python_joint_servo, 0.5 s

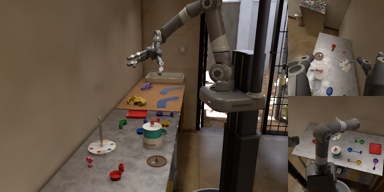R joints 46 7 0 117 23 94 -83, 477 -132 516, 42 66 -62, 90 -34 26, 136, tips 0 -81 176, 30 124 158, 0 78 179, -30 124 158. Torso joints 912. Base. Camera 708 1321 802, -13 -94 -30, -99 15 -2
arm.servo_j([0.811, 0.127, 0.001, 2.047, 0.399, 1.642, -1.444])
arm.gripper.move(0.136)
arm.move_thumb(0.000, -0.081, 0.176)
arm.move_index(0.030, 0.124, 0.158)
arm.move_middle(0.000, 0.078, 0.179)
arm.move_ring(-0.030, 0.124, 0.158)
torso.move(0.912)
base.move(0.000, 0.000, 0.000)

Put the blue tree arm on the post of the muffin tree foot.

arm.servo_j([0.714, 0.216, -0.029, 2.011, 0.178, 1.197, -1.253])
arm.gripper.move(0.103)
arm.move_thumb(0.000, -0.068, 0.176)
arm.move_index(0.030, 0.125, 0.157)
arm.move_middle(0.000, 0.056, 0.178)
arm.move_ring(-0.030, 0.125, 0.157)
